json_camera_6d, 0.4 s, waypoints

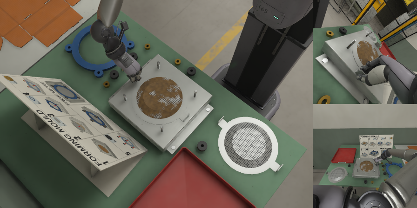R -74 -97 1051, 3 39 92, 75 60 -28, 0, tips 13 30 105, 20 43 105, 5 43 106, -8 34 55. Base. Camera 991, -3 -39 -92
{"arm": {"position": [-0.074, -0.097, 1.051], "rotation": [0.665, -0.694, 0.274, 0.746, 0.603, -0.284], "gripper": 0.000, "thumb": [0.013, 0.030, 0.105], "index": [0.020, 0.043, 0.105], "middle": [0.005, 0.043, 0.106], "ring": [-0.008, 0.034, 0.055]}, "base": [0.000, 0.000, 0.000]}

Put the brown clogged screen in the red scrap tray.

{"arm": {"position": [-0.076, -0.107, 1.027], "rotation": [0.666, -0.693, 0.275, 0.717, 0.494, -0.492], "gripper": 0.000, "thumb": [0.014, 0.043, 0.100], "index": [0.018, 0.036, 0.103], "middle": [0.004, 0.036, 0.101], "ring": [-0.008, 0.034, 0.053]}, "base": [0.000, 0.000, 0.000]}
